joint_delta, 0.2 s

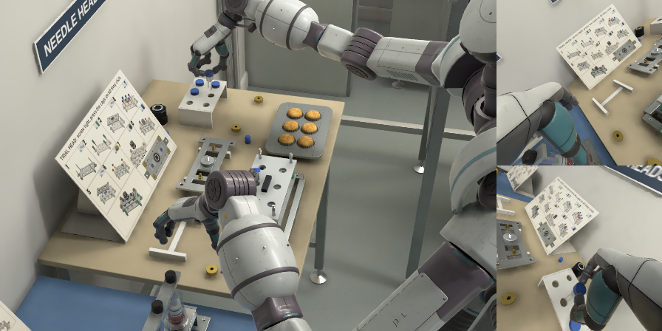R joints 60 48 -12 44 72 -75 -59, 773 -695 143, 5 1 -100, 86 51 5, 11, tips 24 35 133, 26 79 135, 8 55 82. L joints 54 33 -50 114 33 -85 41, 656 52 164, 0 0 -100, -96 27 0, 119, tips 22 14 152, 30 -130 153, 6 -130 155. Torso joints 554. Base. Camera 322 1166 1349, 14 -76 -64, -99 -15 -3

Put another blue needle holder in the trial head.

R513508499515497479518497t501501499i500497499m500500500 Lt500500500i500500501m500499500 B500500500
